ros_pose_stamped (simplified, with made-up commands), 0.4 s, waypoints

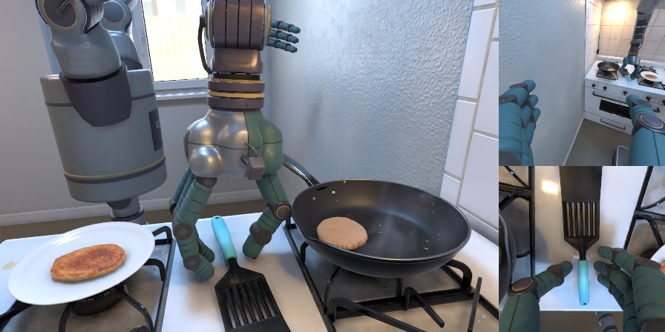R 385 -712 944, -10 -4 -99, -98 -16 11, 47, tips 0 -36 229, 37 47 235, 0 40 234, -37 51 236. L 610 100 1294, 35 -88 -32, -93 -37 -1, 202, tips 0 120 232, 37 -117 234, 0 -117 234, -37 -117 234. Camera 375 -1163 1248, 10 94 -34, 99 -13 -5
right_pose: {position: {x: 0.3849, y: -0.7121, z: 0.9443}, orientation: {x: 0.760, y: -0.648, z: -0.028, w: 0.048}}
right_gripper: {position: 0.0474}
right_thumb: {thumb_x: 0.0000, thumb_y: -0.0362, thumb_z: 0.2290}
right_index: {index_x: 0.0368, index_y: 0.0471, index_z: 0.2350}
right_middle: {middle_x: 0.0000, middle_y: 0.0395, middle_z: 0.2343}
right_ring: {ring_x: -0.0368, ring_y: 0.0510, ring_z: 0.2364}
left_pose: {position: {x: 0.6099, y: 0.1004, z: 1.2944}, orientation: {x: 0.668, y: -0.459, z: 0.486, w: 0.325}}
left_gripper: {position: 0.2017}
left_thumb: {thumb_x: 0.0000, thumb_y: 0.1196, thumb_z: 0.2318}
left_index: {index_x: 0.0368, index_y: -0.1169, index_z: 0.2345}
left_middle: {middle_x: 0.0000, middle_y: -0.1169, middle_z: 0.2345}
left_ring: {ring_x: -0.0368, ring_y: -0.1169, ring_z: 0.2345}

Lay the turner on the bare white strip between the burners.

right_pose: {position: {x: 0.3858, y: -0.7113, z: 0.9425}, orientation: {x: 0.760, y: -0.647, z: -0.028, w: 0.048}}
right_gripper: {position: 0.0612}
right_thumb: {thumb_x: 0.0000, thumb_y: -0.0496, thumb_z: 0.2354}
right_index: {index_x: 0.0369, index_y: 0.0469, index_z: 0.2347}
right_middle: {middle_x: 0.0000, middle_y: 0.0410, middle_z: 0.2347}
right_ring: {ring_x: -0.0369, ring_y: 0.0464, ring_z: 0.2347}
left_pose: {position: {x: 0.6101, y: 0.1005, z: 1.2942}, orientation: {x: 0.668, y: -0.459, z: 0.487, w: 0.324}}
